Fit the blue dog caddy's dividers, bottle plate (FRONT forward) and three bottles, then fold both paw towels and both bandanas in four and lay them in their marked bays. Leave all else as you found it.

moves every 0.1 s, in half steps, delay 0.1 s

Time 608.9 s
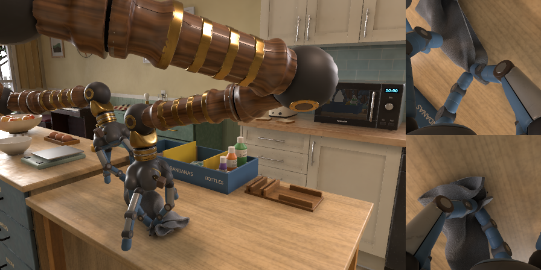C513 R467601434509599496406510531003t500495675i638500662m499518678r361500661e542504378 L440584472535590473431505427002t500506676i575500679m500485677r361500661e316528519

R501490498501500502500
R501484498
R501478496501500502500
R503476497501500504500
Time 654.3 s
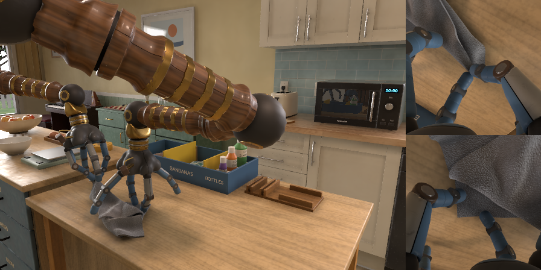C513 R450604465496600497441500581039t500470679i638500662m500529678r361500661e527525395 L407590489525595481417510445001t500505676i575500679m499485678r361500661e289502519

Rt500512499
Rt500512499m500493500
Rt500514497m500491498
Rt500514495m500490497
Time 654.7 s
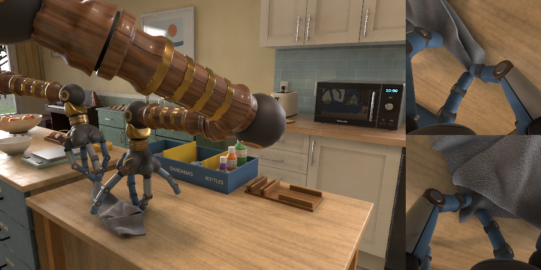C513 R450604465496600497441500581020t500483678i638500662m500522678r361500661e527525395 L407590489525595481417510445001t500505676i575500679m499485678r361500661e289502519

Rt500516494m500490497
Rt500514493m500490496
Rm500489496
Rm500489495
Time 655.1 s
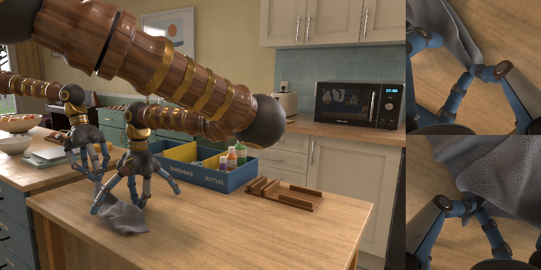C513 R450604465496600497441500581003t500494676i638500662m500516678r361500661e527525394 L407590489525595481417510445001t500505676i575500679m499485678r361500661e289502519

hold
Rm500488494
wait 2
R502496499 L501496498
R504492499 L502494501502500501500
R506484500502500499500 L506490502
R506476500503502497500 L508486502501502502500
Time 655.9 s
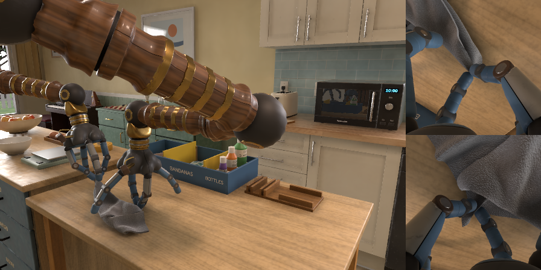C513 R451602465496600497441500581003t500494676i638500662m500516678r361500661e528524394 L408588489524595481417511445001t500505676i575500679m499485678r361500661e290502519

R508470500 L509484504503502505500
R510466501501502498500 L511482505503502503500
R512464503503502497500 L513480506503502503500
R510466501503502497500 L513478506503502503500
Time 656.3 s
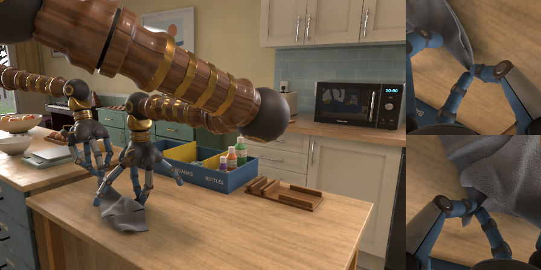C513 R453595466499600499442500582003t500494676i638500662m500516678r361500661e529521395 L410585491522596483416509447001t500505676i575500679m499485678r361500661e294499522

R513466499e507478504 L514478504503502503500
R515464500501504498500e510476503 L515478504505502503500
R523458498501506498500e514476495 L522472504505506503500e541472523
R530450496501508498500e518474488 L529464501505508505500
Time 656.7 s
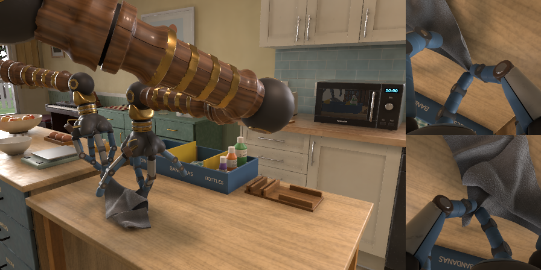C513 R455589466500600500444500583003t500494676i638500662m500516678r361500661e531517395 L413581493519597485415509448001t500505676i575500679m499485678r361500661e298496525

R535444495500510500500e519474482 L533458499505510505500
R537444491500512500500e517474482 L538456498505510503500
R539446492500512500500e518474480 L537456500507510504500
R537446491500510500500e518472480 L536458497507510504500
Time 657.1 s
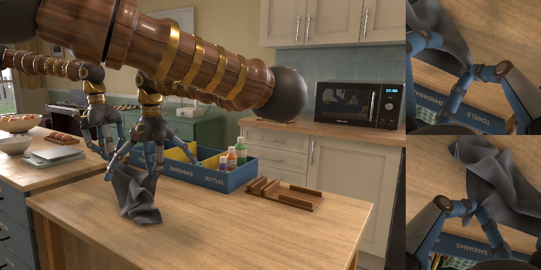C513 R464577465500600500451500587003t500494676i638500662m500516678r361500661e535512391 L420572493515598488411508455001t500505676i575500679m499485678r361500661e309488530

R537446491500510500500 L536458497505510505500
R539444492500510500500 L538456498505510505500
R539446492500510500500 L538456498505510503500
R540446490500512500500 L538458496505510503500
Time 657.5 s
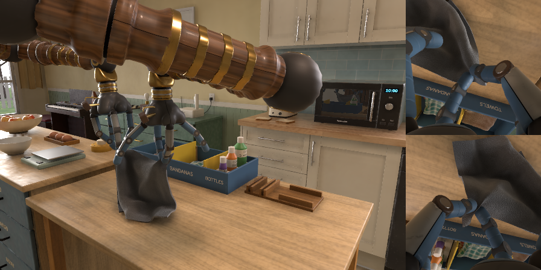C513 R473563464500600501459499591003t500494676i638500662m501516678r361500661e540504384 L429561493510599491407506463001t500505676i575500679m499485678r361500661e325479534

R540448490498512499500e517454482 L536458495505510503500
R540448488498510499500e522426481 L539456494505510503500
R541448486500510500500e519434474 L541456492505510503500
R541450484500512500500e517458465 L544454491505508503500
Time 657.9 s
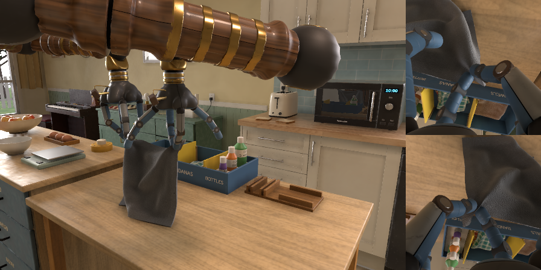C513 R482552462500600500466500594002t500494676i638500662m501516678r361500661e544492378 L438552493507600494404505471001t500505676i575500679m498485678r361500661e337472535

R544452483500512500500 L547452488503508503500
R544454481500510500500 L547452486503510503500
R544454481500510500500 L545454485503510503500e564468494
R544454481500510500500e509450467 L545454485503508503500
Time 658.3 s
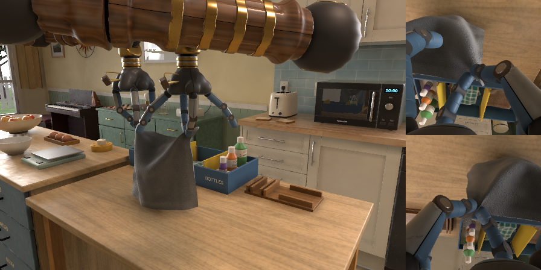C513 R492542458500600501475499597002t500495675i638500662m501516678r361500661e547486370 L448542490504600497403503478001t500505676i575500679m498485678r361500661e351465535

R543454478498510499500 L545454485503508503500
R542454480499510498500e509446467 L543456485503508503500
R538458483500510500500 L538460487503508503500
R533462486500510500500 L532464490501508502500
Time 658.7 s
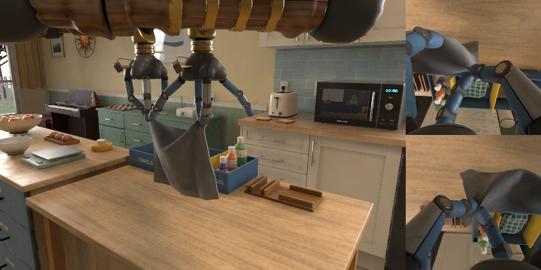C513 R502532454500600500482500598002t500495675i638500662m501516678r361500661e549475362 L458533487501600499401500484001t500505676i575500679m498485678r361500661e363459532

R521474489 L523474492502506501500
R512486495500504500500 L512484495
R503492497 L502492499
L498498499
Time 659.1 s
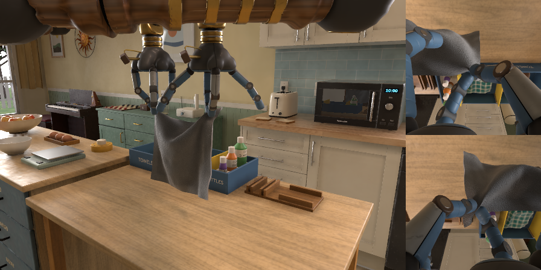C513 R506529452500600500486499599002t500495675i638500662m501516678r361500661e549474358 L462529486500600500401500486001t500505676i575500679m498485678r361500661e368457531

hold
L496498499500500500500
hold
hold
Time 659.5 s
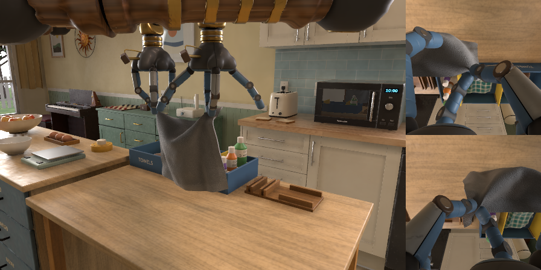C513 R506529452500600500486500599002t500495675i638500662m501516678r361500661e549474359 L462529486500600500401500486001t500505676i575500679m498485678r361500661e368457531

R494498500 L496500501
hold
hold
L496498499
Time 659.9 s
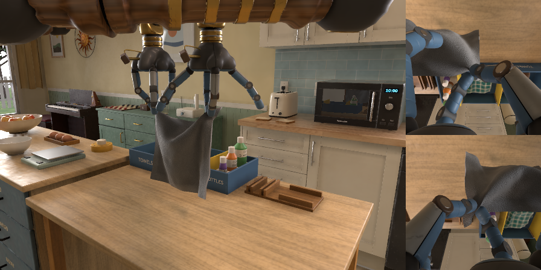C513 R505529453500600500486500599002t500495675i638500662m501516678r361500661e549474359 L462529487500600500401500486001t500505676i575500679m498485678r361500661e367457531

L496498499
hold
hold
hold
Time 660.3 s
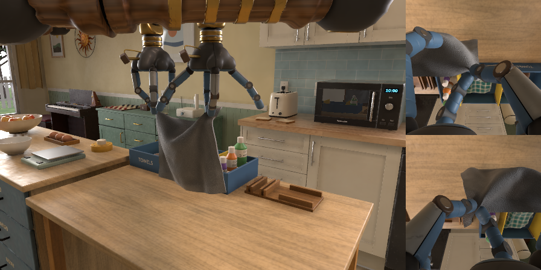C513 R506529453500600500486500599002t500495675i638500662m501516678r361500661e549474359 L462529487500600500401500486001t500505676i575500679m498485678r361500661e367457531

hold
hold
hold
hold
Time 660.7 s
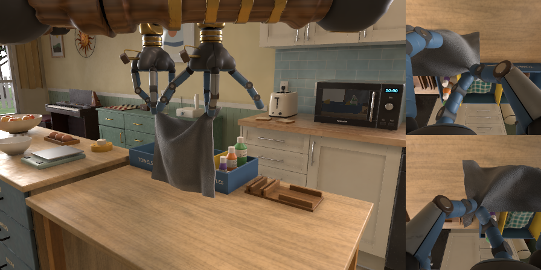C513 R506529453500600500486500599002t500495675i638500662m501516678r361500661e549474359 L462529487500600500401500486001t500505676i575500679m498485678r361500661e367457531

hold
hold
hold
hold
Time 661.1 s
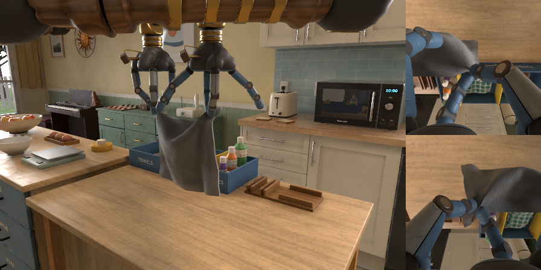C513 R506529453500600500486500599002t500495675i638500662m501516678r361500661e549474359 L462529487500600500401500486001t500505676i575500679m498485678r361500661e367457531

hold
hold
hold
hold
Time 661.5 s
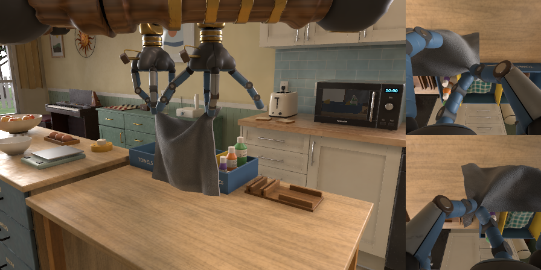C513 R506529453500600500486500599002t500495675i638500662m501516678r361500661e549474359 L462529487500600500401500486001t500505676i575500679m498485678r361500661e367457531

hold
hold
hold
hold
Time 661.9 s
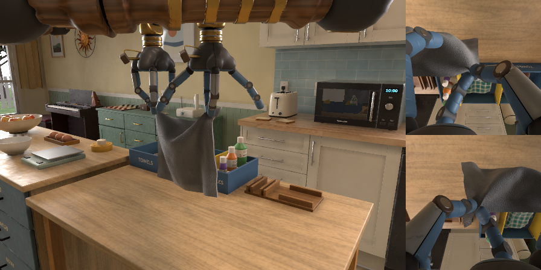C513 R506529453500600500486500599002t500495675i638500662m501516678r361500661e549474359 L462529487500600500401500486001t500505676i575500679m498485678r361500661e367457531

hold
hold
hold
hold
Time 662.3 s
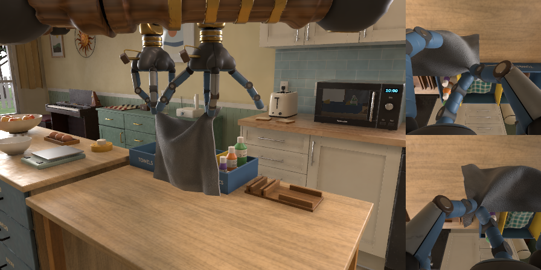C513 R506529453500600500486500599002t500495675i638500662m501516678r361500661e549474359 L462529487500600500401500486001t500505676i575500679m498485678r361500661e367457531

hold
hold
hold
hold
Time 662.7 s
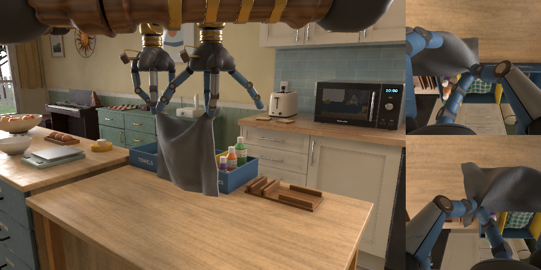C513 R506529453500600500486500599002t500495675i638500662m501516678r361500661e549474359 L462529487500600500401500486001t500505676i575500679m498485678r361500661e367457531

hold
hold
hold
hold
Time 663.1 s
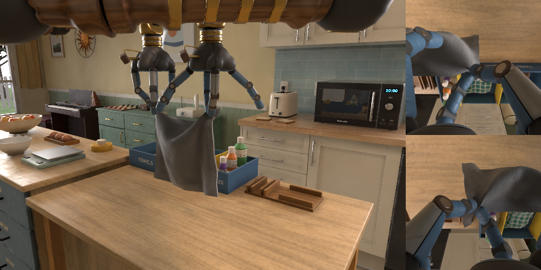C513 R506529453500600500486500599002t500495675i638500662m501516678r361500661e549474359 L462529487500600500401500486001t500505676i575500679m498485678r361500661e367457531

hold
hold
hold
hold
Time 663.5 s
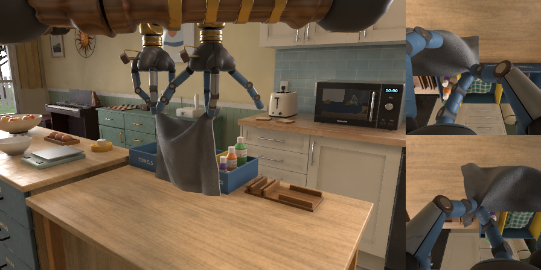C513 R506529453500600500486500599002t500495675i638500662m501516678r361500661e549474359 L462529487500600500401500486001t500505676i575500679m498485678r361500661e367457531

hold
hold
hold
hold
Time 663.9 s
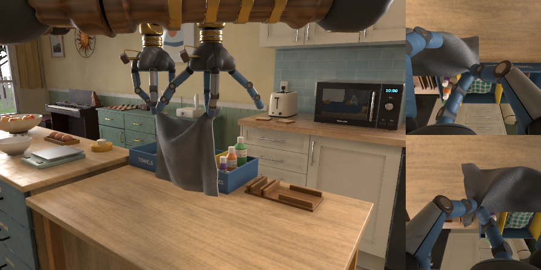C513 R506529453500600500486500599002t500495675i638500662m501516678r361500661e549474359 L462529487500600500401500486001t500505676i575500679m498485678r361500661e367457531

hold
hold
hold
hold
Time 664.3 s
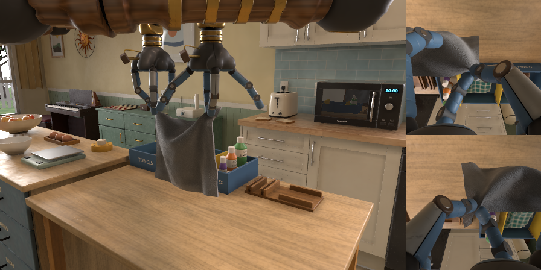C513 R506529453500600500486500599002t500495675i638500662m501516678r361500661e549474359 L462529487500600500401500486001t500505676i575500679m498485678r361500661e367457531

hold
hold
hold
hold
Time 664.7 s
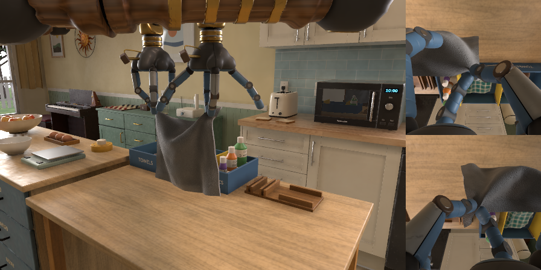C513 R506529453500600500486500599002t500495675i638500662m501516678r361500661e549474359 L462529487500600500401500486001t500505676i575500679m498485678r361500661e367457531

hold
hold
hold
hold
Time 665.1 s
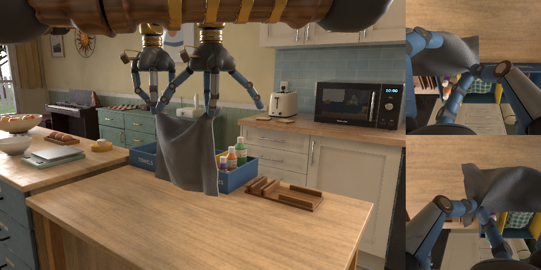C513 R506529453500600500486500599002t500495675i638500662m501516678r361500661e549474359 L462529487500600500401500486001t500505676i575500679m498485678r361500661e367457531

hold
hold
hold
R498502499 L496500501
R500504500 L495504503500498500500
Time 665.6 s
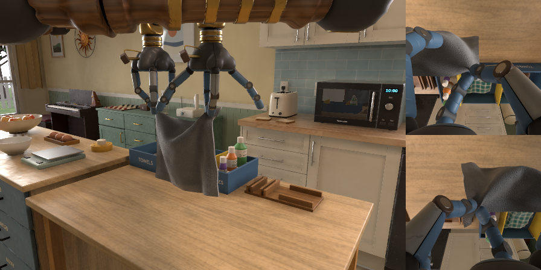C513 R506529453500600500486500599002t500495675i638500662m501516678r361500661e549474359 L462529487500600500401500486001t500505676i575500679m498485678r361500661e367457531

R504508499501498498500e500498500 L495508505500494500500
R509510498 L496512507500492500500e498504501
R509514496500498500500 L494516509500490500500e498506501
R508518494500498500500 L492518506500488500500e495510503
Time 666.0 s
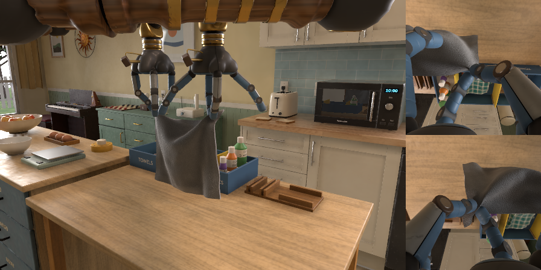C513 R508531452500600500484500599002t500495675i638500662m501516678r361500661e549474357 L461532488500600500402500481001t500505676i575500679m498485678r361500661e366458531

R501524490500498500500 L488522499500490500500e495512503
R491524485500498500500 L484524490500490500500
R486524482 L484524483500490500500
R483524479501498498500 L482524481500492500500
